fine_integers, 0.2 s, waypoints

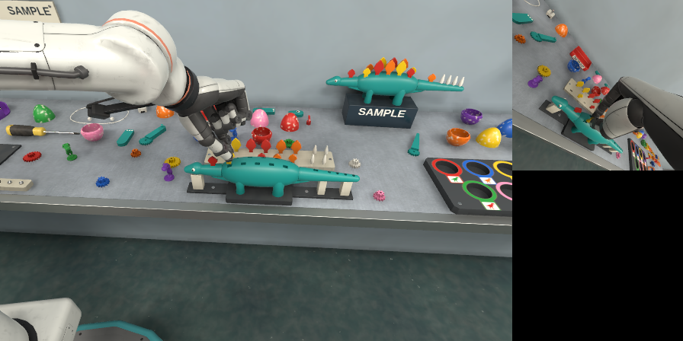R 321 -467 127, -1 -35 -94, 97 -25 8, 0, tips 21 57 176, 23 75 178, 9 64 89, -14 60 80, -31 59 72. Base. Camera -174 -465 491, 75 -10 -65, -12 -99 1
32114,-46732,12700,22637,17333,-3208,0,2103,5700,17570,2333,7547,17845,892,6364,8872,-1409,6003,7959,-3090,5899,7240,0,0,0

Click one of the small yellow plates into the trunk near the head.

32250,-46773,12657,22641,17341,-3227,0,2828,10173,15195,3330,2888,15134,889,6357,8845,-1429,6042,7913,-3031,5894,7242,-3,5,0
